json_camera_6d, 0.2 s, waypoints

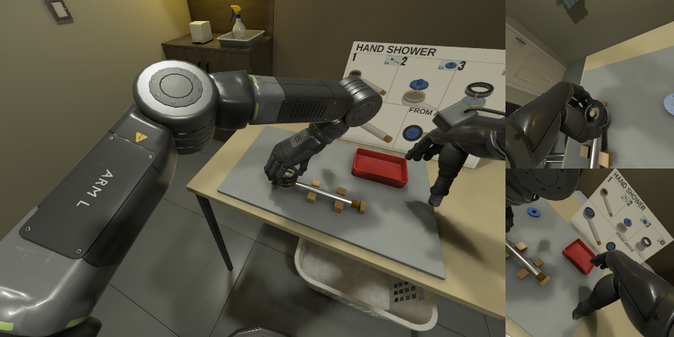R 332 13 372, 5 70 71, 24 -70 67, 96, tips 15 -12 123, 21 106 124, 4 106 125, -13 107 122, -28 104 102. L 90 12 500, 5 70 71, 99 -10 3, 52, tips 16 -13 124, 21 -81 126, 4 -79 125, -12 -73 122, -27 -75 109. Base. Camera 430, -5 -70 -71
{"right": {"position": [0.332, 0.013, 0.372], "rotation": [-0.971, -0.137, 0.196, 0.235, -0.701, 0.673], "gripper": 0.096, "thumb": [0.015, -0.012, 0.123], "index": [0.021, 0.106, 0.124], "middle": [0.004, 0.106, 0.125], "ring": [-0.013, 0.107, 0.122], "little": [-0.028, 0.104, 0.102]}, "left": {"position": [0.090, 0.012, 0.500], "rotation": [-0.092, -0.708, 0.700, 0.995, -0.098, 0.032], "gripper": 0.052, "thumb": [0.016, -0.013, 0.124], "index": [0.021, -0.081, 0.126], "middle": [0.004, -0.079, 0.125], "ring": [-0.012, -0.073, 0.122], "little": [-0.027, -0.075, 0.109]}, "base": [0.000, 0.000, 0.000]}

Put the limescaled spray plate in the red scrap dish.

{"right": {"position": [0.332, 0.013, 0.372], "rotation": [-0.971, -0.137, 0.197, 0.236, -0.700, 0.674], "gripper": 0.096, "thumb": [0.015, -0.012, 0.123], "index": [0.021, 0.106, 0.124], "middle": [0.004, 0.106, 0.125], "ring": [-0.013, 0.107, 0.122], "little": [-0.028, 0.104, 0.102]}, "left": {"position": [0.089, 0.004, 0.491], "rotation": [-0.088, -0.708, 0.701, 0.995, -0.096, 0.028], "gripper": 0.038, "thumb": [0.018, -0.037, 0.120], "index": [0.020, -0.065, 0.123], "middle": [0.004, -0.071, 0.124], "ring": [-0.012, -0.073, 0.122], "little": [-0.027, -0.075, 0.109]}, "base": [0.000, 0.000, 0.000]}
